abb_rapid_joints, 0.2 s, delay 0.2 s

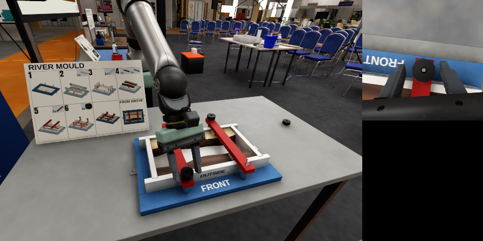R joints 6 61 17 65 -20 30 2, 801 49 96, 44 8 -90, 21 -98 1, 52. Torso joints 583. Base. Camera 1080 -56 437, -81 24 -53, 27 96 3
MoveAbsJ [6.3,61.2,17.3,64.9,-19.7,30.1,1.5], vmax, fine, tool0;
g_MoveTo 51.7;
Set_torso [583.3];
Set_base [0.0,0.0,0.0];

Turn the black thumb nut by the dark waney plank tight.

MoveAbsJ [18.7,73.2,42.3,49.2,-21.6,50.7,-50.7], vmax, fine, tool0;
g_MoveTo 11.7;
Set_base [0.0,0.1,0.0];
